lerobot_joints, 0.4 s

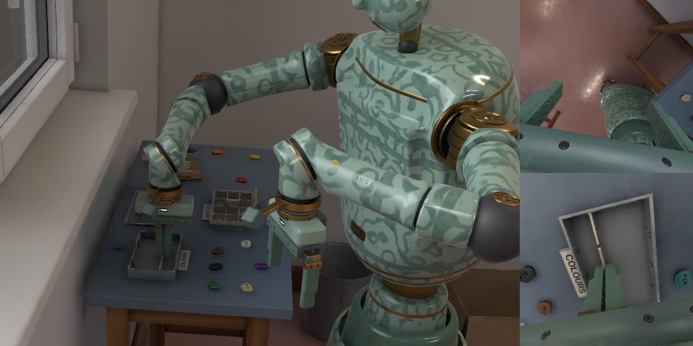R joints 82 27 -85 86 104 -102 25, 537 -123 24, 0 0 -100, 91 -40 0, 1. L joints 104 61 -86 116 132 -116 94, 455 280 190, -1 0 -100, 0 -100 0, 110. Torso joints 248. Base. Camera 963 1216 868, -39 -82 -42, -92 39 7
{"right_j1.pos": 81.8, "right_j2.pos": 26.6, "right_j3.pos": -85.4, "right_j4.pos": 86.3, "right_j5.pos": 103.8, "right_j6.pos": -101.7, "right_j7.pos": 25.3, "right_grip.pos": 1, "left_j1.pos": 103.8, "left_j2.pos": 61.0, "left_j3.pos": -86.4, "left_j4.pos": 116.3, "left_j5.pos": 132.4, "left_j6.pos": -115.9, "left_j7.pos": 94.1, "left_grip.pos": 100, "t1.pos": 248.3, "forward.pos": 0.0, "left.pos": 0.0, "turn_left.pos": 0.0}

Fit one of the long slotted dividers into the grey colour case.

{"right_j1.pos": 81.7, "right_j2.pos": 26.7, "right_j3.pos": -85.5, "right_j4.pos": 86.4, "right_j5.pos": 103.8, "right_j6.pos": -101.6, "right_j7.pos": 25.3, "right_grip.pos": 12, "left_j1.pos": 103.8, "left_j2.pos": 61.0, "left_j3.pos": -86.4, "left_j4.pos": 116.3, "left_j5.pos": 132.4, "left_j6.pos": -115.9, "left_j7.pos": 94.1, "left_grip.pos": 100, "t1.pos": 248.2, "forward.pos": 0.1, "left.pos": 0.0, "turn_left.pos": 0.0}
